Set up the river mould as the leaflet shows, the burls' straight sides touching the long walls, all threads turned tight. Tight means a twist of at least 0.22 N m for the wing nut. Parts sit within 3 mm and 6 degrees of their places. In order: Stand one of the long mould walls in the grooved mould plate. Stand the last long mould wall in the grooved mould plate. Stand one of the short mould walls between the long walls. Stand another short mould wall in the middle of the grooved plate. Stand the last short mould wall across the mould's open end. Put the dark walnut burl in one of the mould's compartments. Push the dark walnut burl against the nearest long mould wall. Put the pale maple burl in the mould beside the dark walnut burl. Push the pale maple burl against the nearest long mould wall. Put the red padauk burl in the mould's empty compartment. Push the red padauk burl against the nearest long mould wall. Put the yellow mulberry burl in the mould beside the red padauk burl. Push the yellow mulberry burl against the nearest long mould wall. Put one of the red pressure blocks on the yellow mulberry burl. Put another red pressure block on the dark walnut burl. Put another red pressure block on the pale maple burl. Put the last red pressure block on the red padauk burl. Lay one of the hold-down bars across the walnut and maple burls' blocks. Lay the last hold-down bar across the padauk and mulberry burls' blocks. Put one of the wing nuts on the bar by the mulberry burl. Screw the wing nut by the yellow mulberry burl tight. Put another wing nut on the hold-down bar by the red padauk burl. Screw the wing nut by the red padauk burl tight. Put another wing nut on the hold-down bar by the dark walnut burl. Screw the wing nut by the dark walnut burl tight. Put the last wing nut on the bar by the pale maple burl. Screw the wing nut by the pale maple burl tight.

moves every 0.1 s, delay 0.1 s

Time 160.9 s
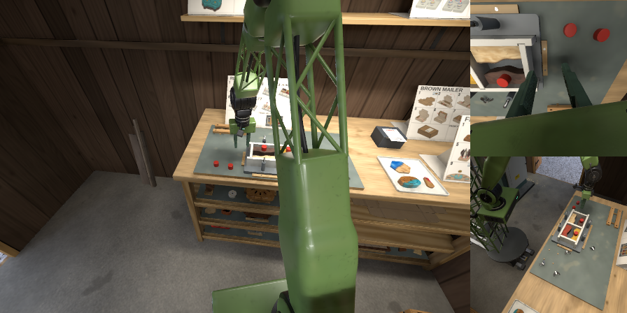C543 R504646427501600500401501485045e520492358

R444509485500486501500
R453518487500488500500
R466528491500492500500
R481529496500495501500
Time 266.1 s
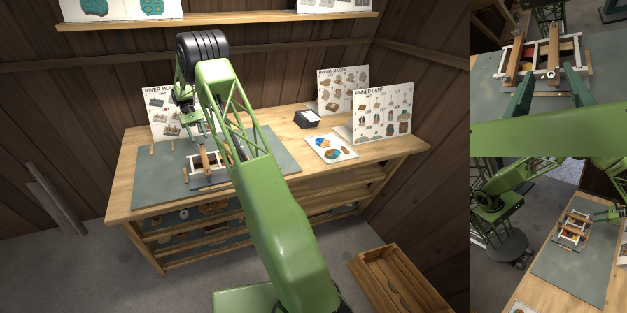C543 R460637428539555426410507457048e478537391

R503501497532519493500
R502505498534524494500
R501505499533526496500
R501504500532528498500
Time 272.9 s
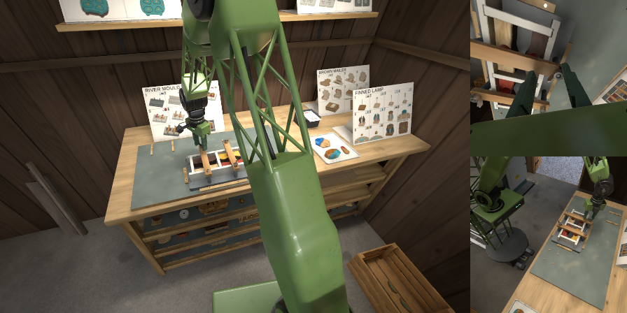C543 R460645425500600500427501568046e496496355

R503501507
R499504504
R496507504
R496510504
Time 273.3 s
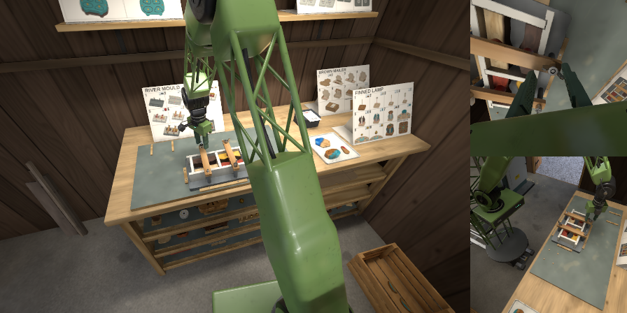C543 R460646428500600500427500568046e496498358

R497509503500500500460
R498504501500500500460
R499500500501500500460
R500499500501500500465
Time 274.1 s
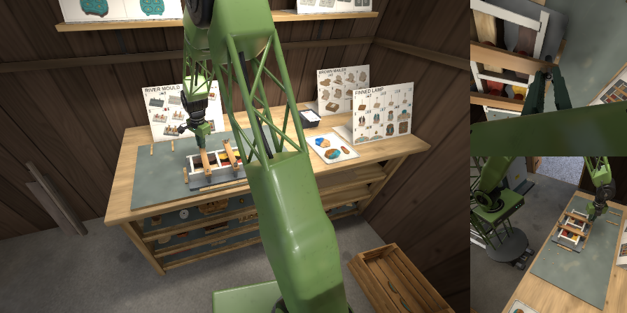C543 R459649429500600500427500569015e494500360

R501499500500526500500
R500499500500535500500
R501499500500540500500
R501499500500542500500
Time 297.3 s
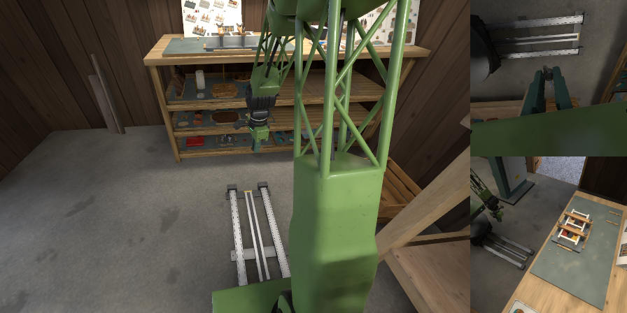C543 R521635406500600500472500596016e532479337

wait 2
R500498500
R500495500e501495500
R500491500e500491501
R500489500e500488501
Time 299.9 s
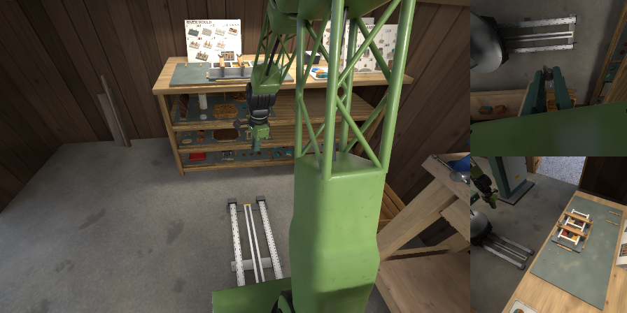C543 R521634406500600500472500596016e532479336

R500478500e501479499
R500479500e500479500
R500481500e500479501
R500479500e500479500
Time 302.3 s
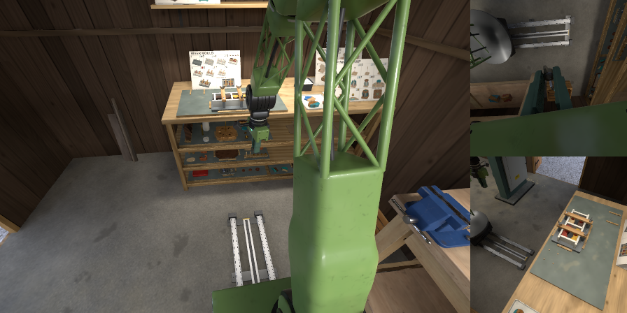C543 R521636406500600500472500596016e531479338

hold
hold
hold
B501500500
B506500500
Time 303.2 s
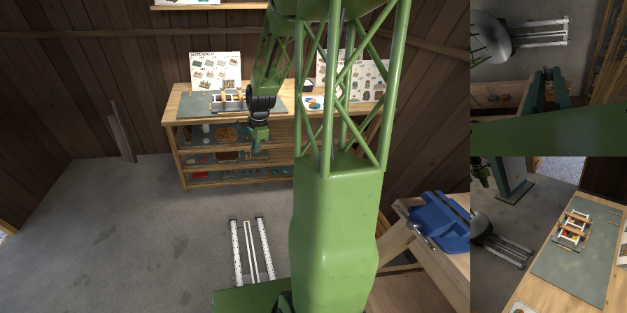C542 R521635406500600500472500596016e532479336

B538498500
B543498500
B548497500
B552497500
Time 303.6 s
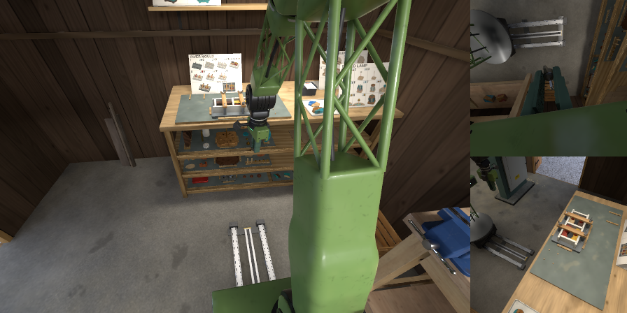C542 R521635406500600500472500596016e532479335

B556498500
B560497500
B563496500
B566497500
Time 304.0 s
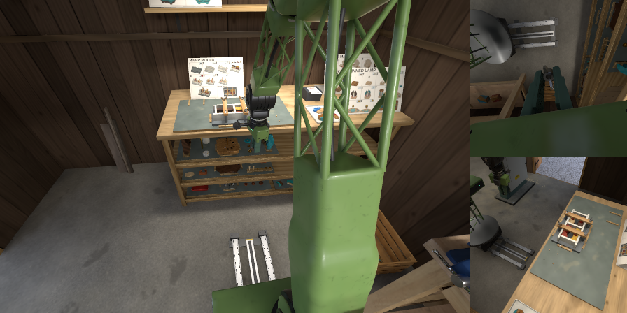C542 R521635406500600500472500596016e532479334

B568497500
B569496500
B570496500
B570497500
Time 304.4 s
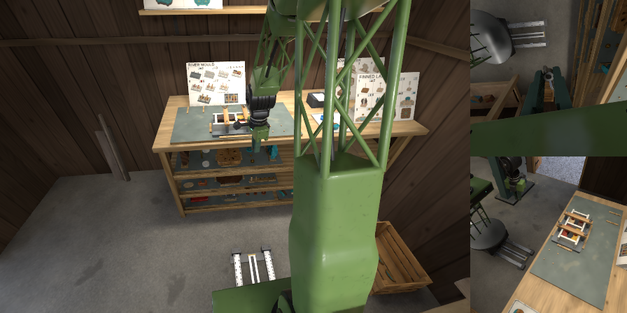C543 R521635406500600500472500596016e532479333

B569497500
B568496500
B566496500
B563497500
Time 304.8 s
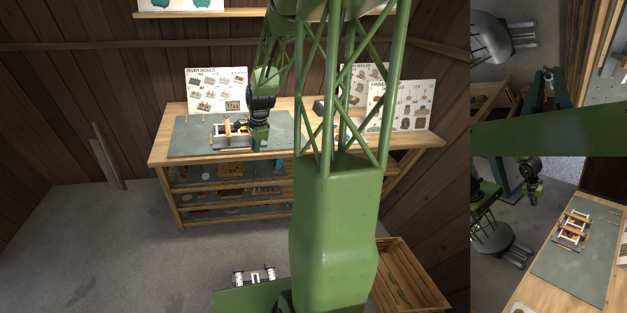C543 R521635406500600500472500596016e532479334

B560497500
B557497500
B553498500
B549498500
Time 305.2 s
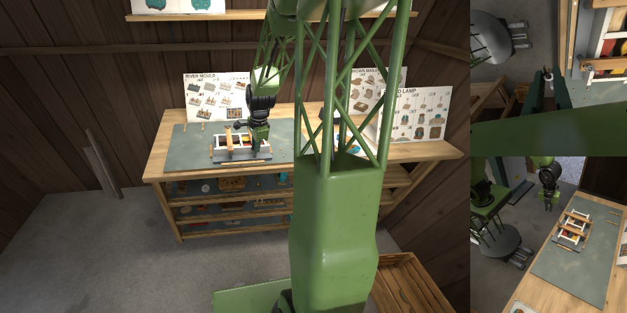C543 R521635406500600500472500596016e532479334

B543497500
B538498500
B532499500
B526498500
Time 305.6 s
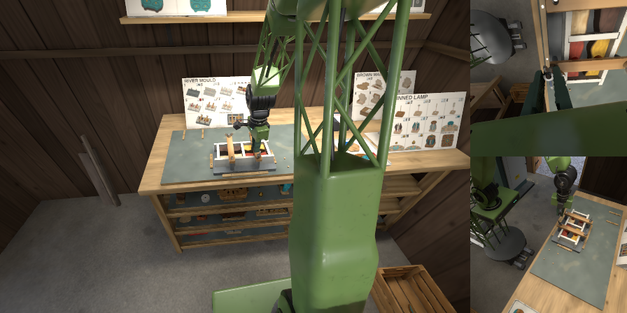C543 R521635406500600500472500596016e532479335

B520499500
B513500500
B507499501
B502500494
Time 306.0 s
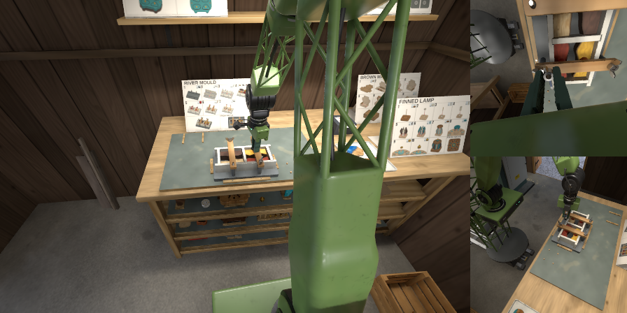C543 R521635406500600500472500596016e532479337

B500500479
B499500462
B500500450
B500500448
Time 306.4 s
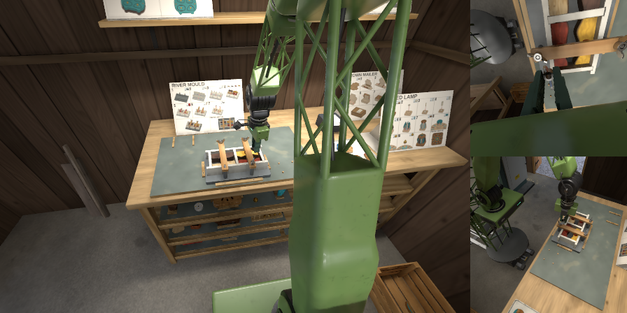C543 R521635406500600500472500596016e530479337

B501500457
B500500475
hold
hold
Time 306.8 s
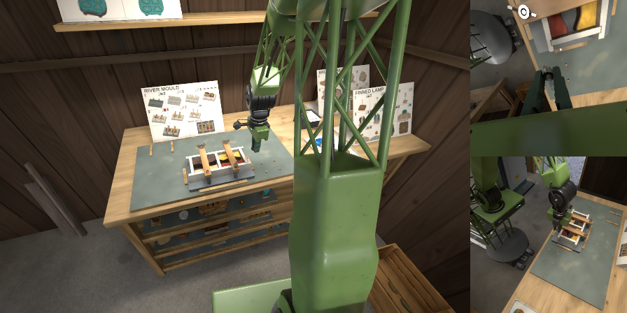C543 R521635406500600500472500596016e531479337

hold
hold
hold
B500500505
B500500519
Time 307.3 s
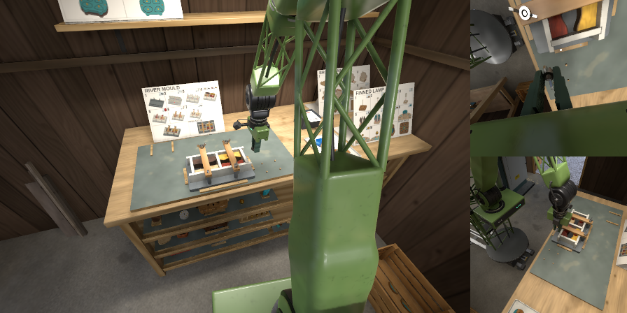C543 R521635406500600500472500596016e532479337

B500500534
B500500542
B500500536
B500500520
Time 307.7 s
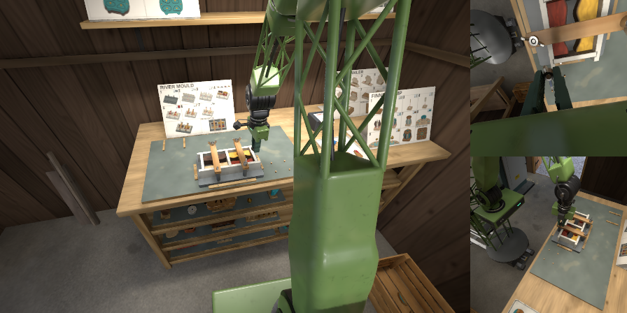C543 R521635406500600500472500596016e532479337

hold
hold
hold
hold
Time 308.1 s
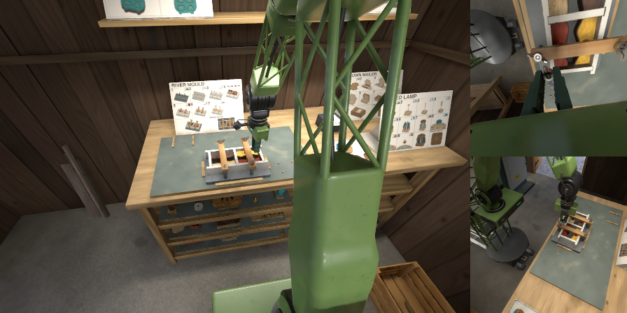C543 R521635406500600500472500596016e532479337

hold
R494500498500498500500
R486500495500495500500
R469500490500489500500
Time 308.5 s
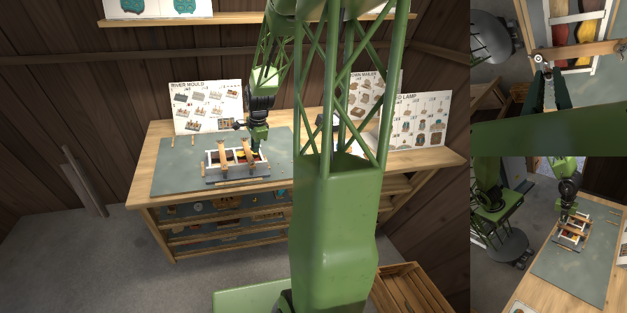C543 R519635405500600500470500595016e531479337

R454500485500483500500
R444500481500480500500
R444500481500480501500
R455505485500484501500
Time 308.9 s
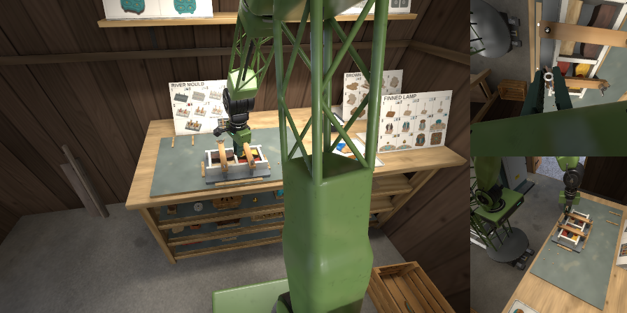C543 R499635398501600500447500585016e522479334

R470511490499489501500
R485518495499494501500
R495520499
R499513500
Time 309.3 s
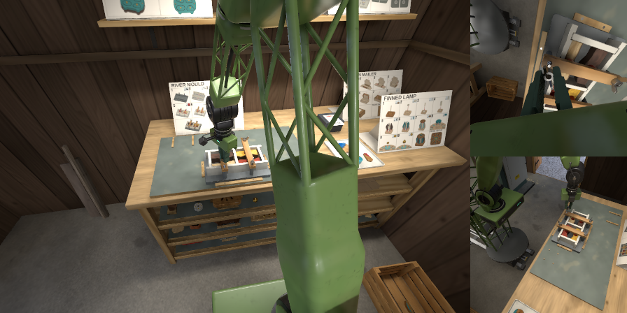C543 R488641395500600500436500576016e514481335

R500505500
hold
hold
R501503500
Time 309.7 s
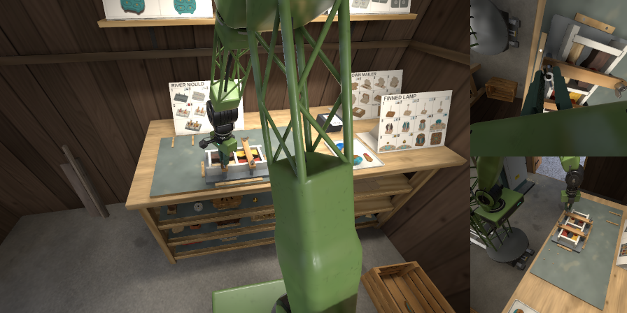C543 R488643395500600500436500577016e512482338

R501506500
R500508500
R500507500
R500506501
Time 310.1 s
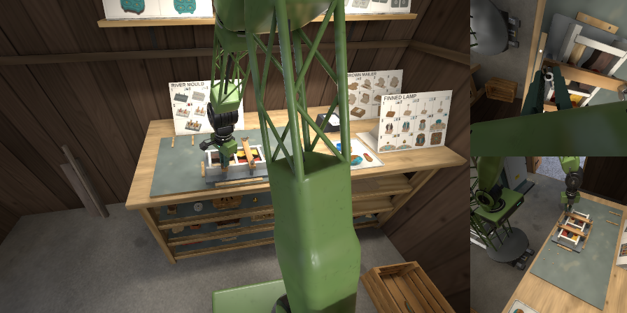C543 R488646395500600500436500577016e512483339

R501506500500500499500
R500505500
hold
hold
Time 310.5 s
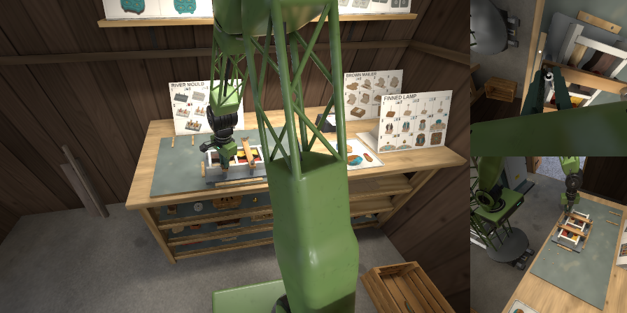C543 R488648395500600500436500576016e511484341

R501501500500500500529
hold
hold
hold
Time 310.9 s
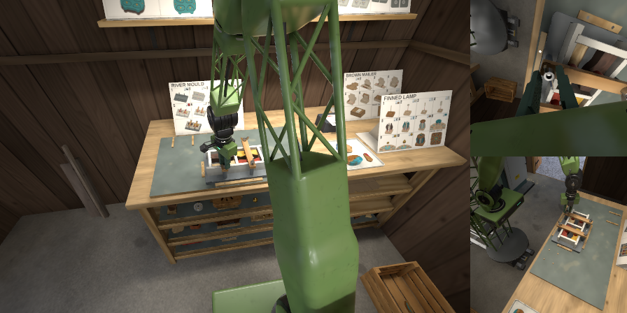C543 R488648395500600500436500576033e511484342

hold
hold
R500498499
R502494497
R503491495
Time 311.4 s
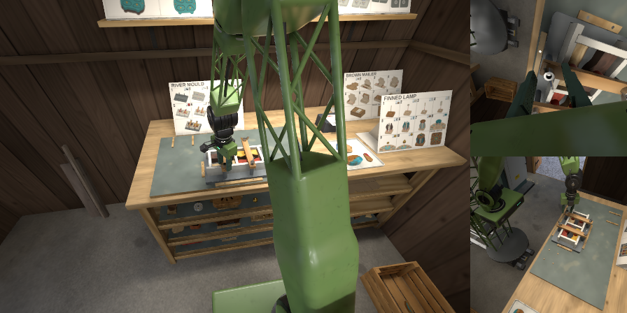C543 R489648395500600500436500576045e511484341

R504491495
R504493497
R504496500
R508499503
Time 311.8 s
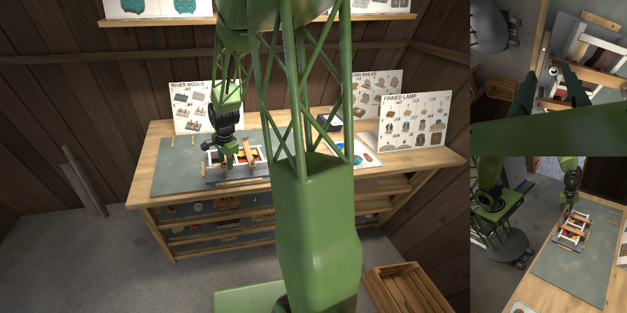C543 R490644393500600500436500576045e513482337

R516501506
R520500501
R518500491
R510500482
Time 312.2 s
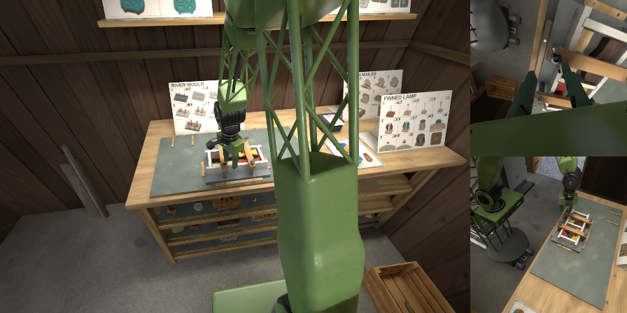C543 R496644394500600500436500576046e516482338

R499500476
R486500477
R477500484
R475501495
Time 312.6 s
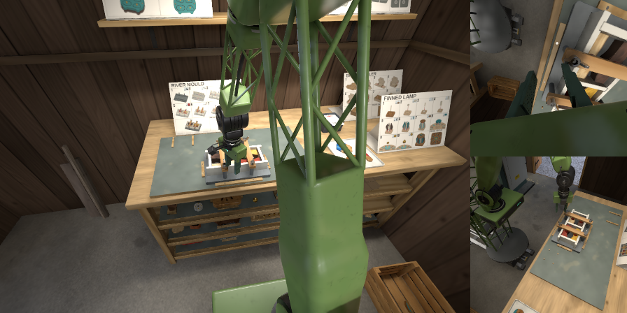C543 R496644386500600501436500577045e516479333

R479501508
R490500518
R501500524
R513500523
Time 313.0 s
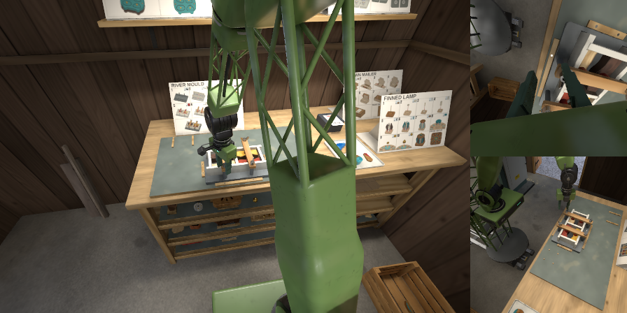C543 R488644388501600500436500577045e512481335

R522500517
R525501505
R521500492
R511500482
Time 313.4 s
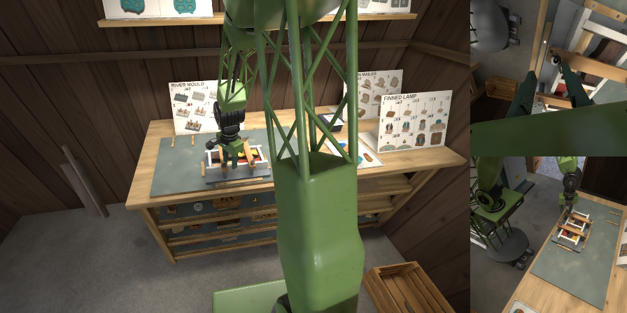C543 R495644394500600500435500576046e516482338

R499500476
R486501477
R477500484
R475500495
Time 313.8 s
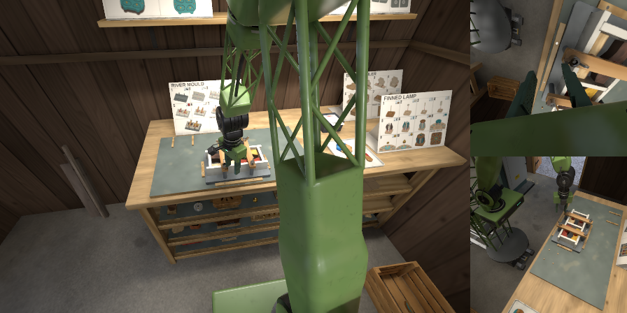C543 R496644386500600501436500577045e516480334

R479500508
R490501518
R501500524
R513500523
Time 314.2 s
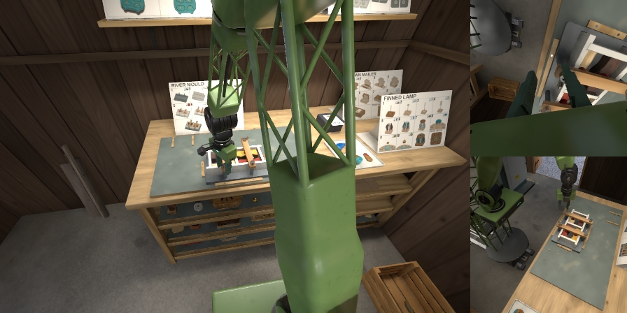C543 R488644388501600500436500577045e511481335

R523500517
R525501505
R521500492
R510500482
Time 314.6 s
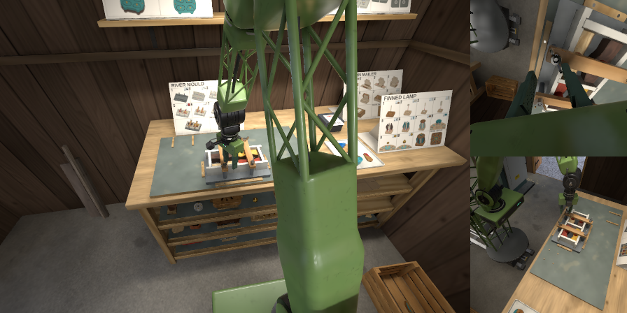C543 R495645394500600500435500576046e516482339

R498500476
R486500477
R478500484
R476500495
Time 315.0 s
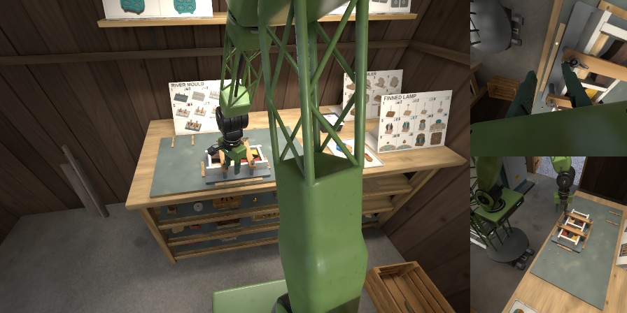C543 R496644386500600501436500577045e516480334

R479501508
R489501518
R501500524
R514500523
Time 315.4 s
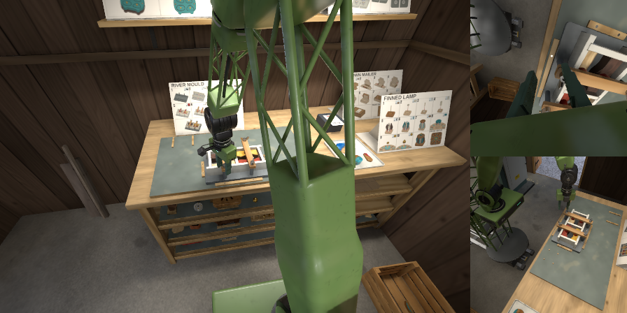C543 R488645388501600500436500577045e511481335

R523500516
R525500505
R521500492
R511500482
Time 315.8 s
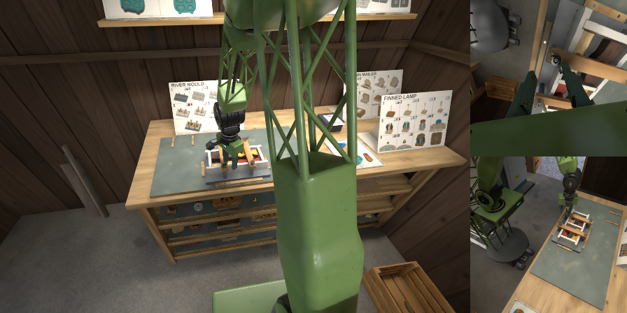C543 R495645394500600500435500576046e516482339

R499500476
R486501477
R477501484
R475500495
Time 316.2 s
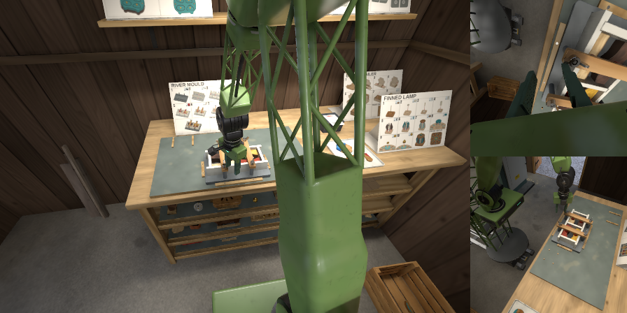C543 R496645386500600501436500577045e516480334

R480500508
R490500517
R499501521
R505501518
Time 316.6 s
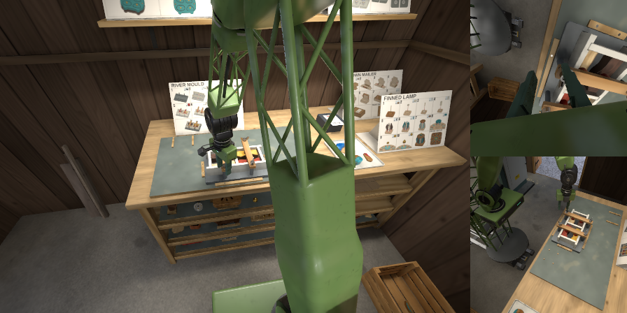C543 R488645388501600500436500577045e511481335

R507500511
R504501506
R499504504
R497507504
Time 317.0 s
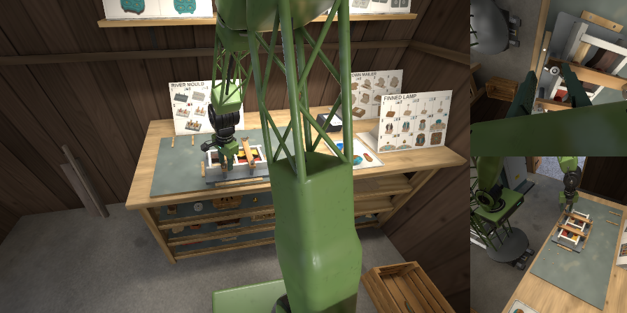C542 R490645393500600500436500576045e512482339

R496509504
R497508503500500500460
R498505502500500500460
R500500501500500500460
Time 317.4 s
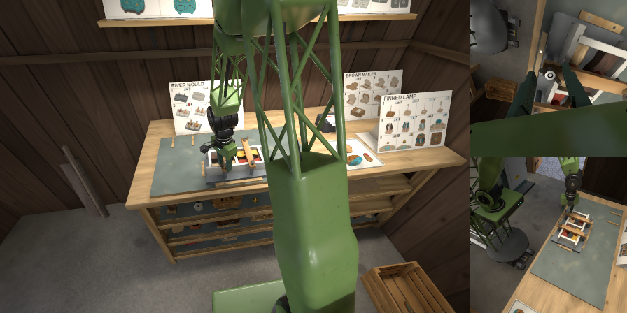C543 R489649394500600500436500576044e511485342

R500499500500500500466
hold
hold
R500499499500505500500
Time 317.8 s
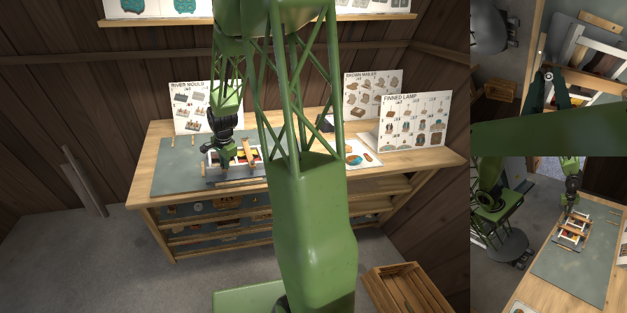C543 R488649395500600500435500576016e510485342

R500499499500515500500
R500499499500525500500
R500499499500534500500
R500499499500540500500
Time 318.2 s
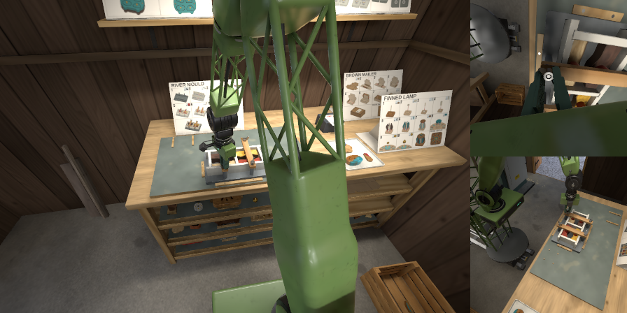C543 R488649395500600500452500588016e510485342

R500499499500542500500
R500499499500541500500
R500499499500536500500
R500499499500529500500
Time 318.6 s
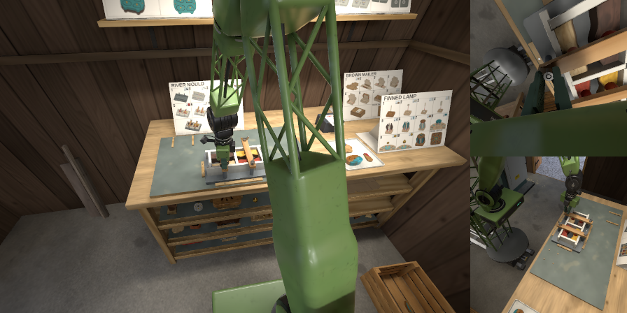C543 R488649395500600500509500600016e510485342

R500499499500517500500
R500499499500508500500
hold
hold
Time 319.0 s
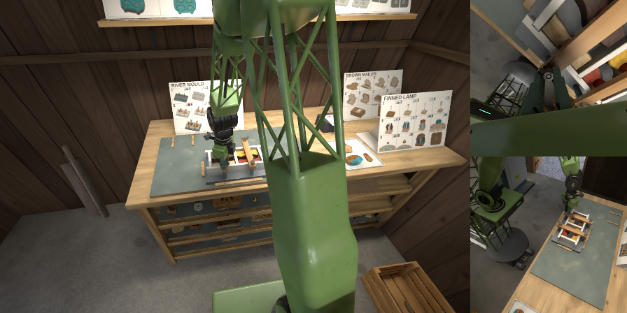C543 R488649395500600500533500594016e510485342

R501499499500502500517
hold
hold
hold
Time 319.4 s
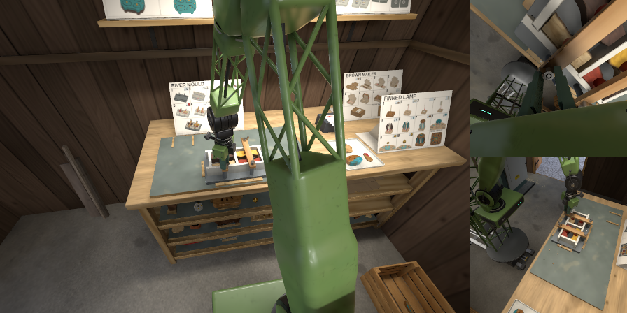C543 R488649395500600500535500594027e510485342

hold
R500497500
R499491500
R500478500
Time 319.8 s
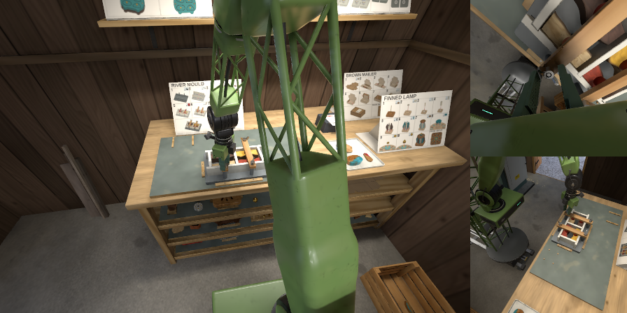C543 R489648395500600500535500594033e511484342

R500466500
R500457500
R500454500
R500454500
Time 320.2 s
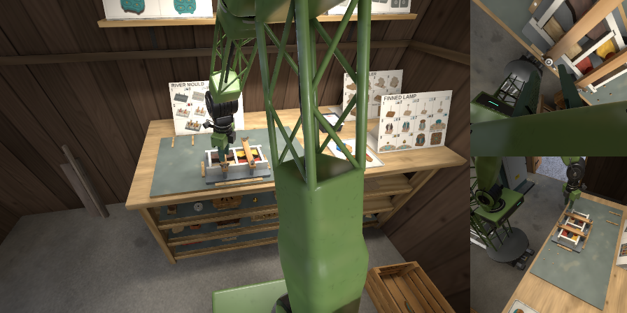C543 R488632395500600500535500594033e515479331

R500458500
R499471500
R500484500
R500494500
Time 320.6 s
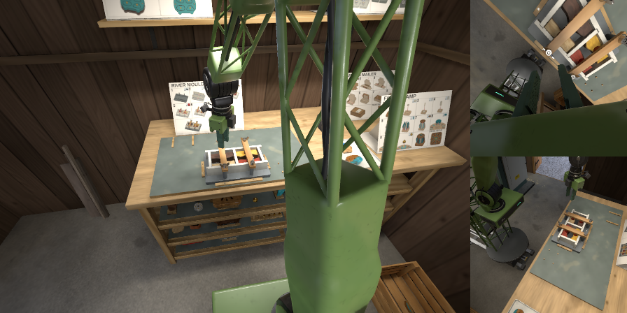C542 R488617395500600500535500594033e520473319

hold
hold
hold
hold
